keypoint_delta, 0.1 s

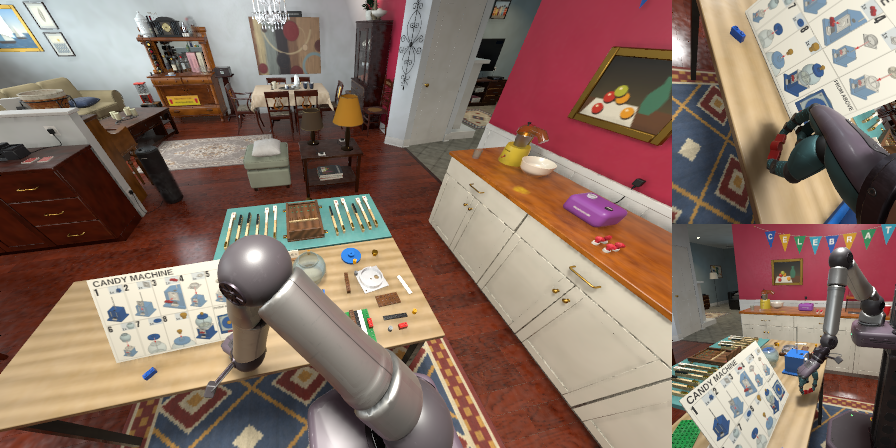R -308 802 259, 1 100 2, -81 -1 59, 26, tips 19 18 125, 18 72 126, 7 45 63, -10 43 56, -22 42 51. Base. Camera 853, 0 66 75, 100 0 0

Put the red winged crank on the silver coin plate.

R521498509456499483495499479t503537488i502464486m500499500r500499500l501500500 B500500500
